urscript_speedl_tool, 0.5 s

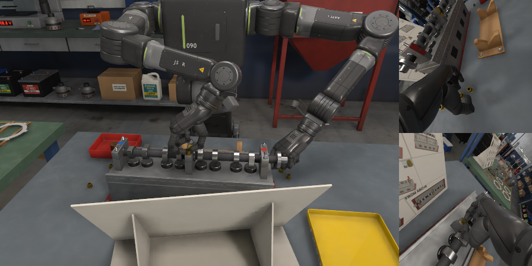R -42 422 621, 0 100 -1, -98 0 -20, 2, tips 14 34 107, 19 58 109, 7 45 63, -10 42 56, -22 42 51. L 251 563 736, 0 100 0, 92 0 39, 24, tips 17 -20 106, 17 -74 108, 6 -44 74, -10 -40 66, -21 -39 59. Base. Camera 582, -1 50 86, 100 2 0

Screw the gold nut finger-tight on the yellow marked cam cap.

speedl(in_tool([-0.001, 0.000, 0.000, 0.00, 0.00, 0.01]), a=5) # right
rq_move(255) # right
set_thumb([-0.010, -0.033, 0.021]) # right
set_index([-0.006, 0.034, 0.026]) # right
set_middle([0.000, 0.000, 0.000]) # right
set_ring([0.000, 0.000, 0.000]) # right
set_little([0.000, 0.000, 0.000]) # right
speedl(in_tool([0.002, -0.001, 0.018, 0.00, 0.00, 0.00]), a=5) # left
rq_move(212) # left
set_thumb([0.000, -0.010, 0.000]) # left
set_index([0.003, 0.010, 0.000]) # left
set_middle([0.000, 0.000, 0.000]) # left
set_ring([0.000, 0.000, 0.000]) # left
set_little([0.000, 0.000, 0.000]) # left
set_base([0.000, 0.000, 0.000])
